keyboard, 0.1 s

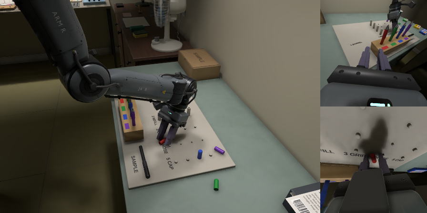R 17 600 604, -32 90 -31, 70 0 -72, 30. L -206 531 874, 86 34 -38, -40 0 -92, 25. Base. Camera 1409, 0 60 80, 100 0 0

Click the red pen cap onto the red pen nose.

R> x29
